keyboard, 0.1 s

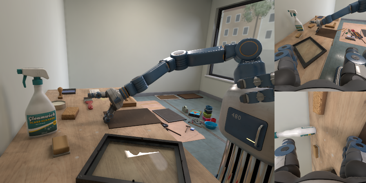R -164 278 736, -83 48 -28, 46 88 15, 115, tips 0 -72 116, 15 70 118, -15 70 118. L 283 74 374, -64 34 68, 73 0 69, 115, tips 0 72 116, 15 -71 117, -15 -71 117. Camera 357, 1 25 97, 100 -4 0

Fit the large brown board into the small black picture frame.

R> d8 w5
